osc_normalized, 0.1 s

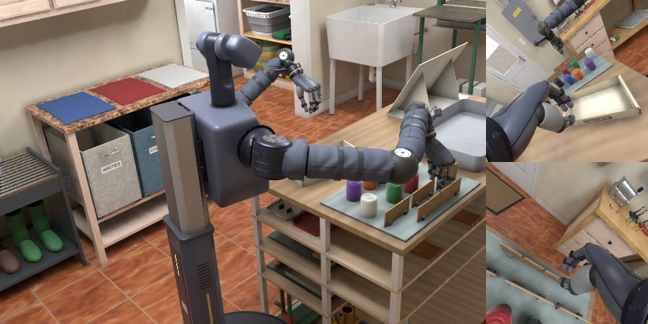R 622 -289 131, -3 13 -99, 22 -97 -14, 13, tips 15 33 124, 24 61 125, 6 61 126, -10 40 66, -21 39 60. L 524 262 222, 3 -14 -99, -22 97 -14, 13, tips 15 -33 125, 23 -60 125, 6 -61 125, -10 -40 66, -22 -39 59. Base. Camera -542 -1297 973, 39 80 -45, 87 -48 -9

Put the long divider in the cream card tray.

[0.000, 0.000, -0.035, 0.000, 0.000, 0.000, 0.73, 0.000, 0.000, 0.000, 0.000, 0.000, 0.000, 0.000, 0.000, 0.000, 0.000, 0.000, 0.000, 0.000, 0.000, 0.000, 0.000, 0.000, 0.000, 0.000, 0.000, 0.000, 0.73, 0.000, 0.000, 0.000, 0.000, 0.000, 0.000, 0.000, 0.000, 0.000, 0.000, 0.000, 0.000, 0.000, 0.000, 0.000, 0.000, 0.000, 0.000]
